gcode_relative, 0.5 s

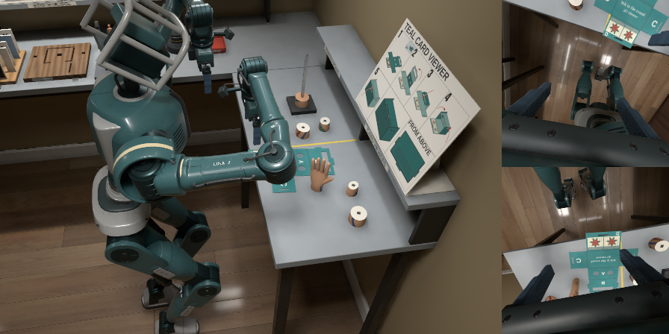R 353 -9 222, 0 0 -100, 0 100 0, 110. L 238 164 297, 0 0 -100, 0 -100 0, 110. Base. Camera 120 -1019 1124, 15 68 -72, 98 -21 1

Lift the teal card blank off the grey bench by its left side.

M100 (base) 30.3 55.5 -2.3
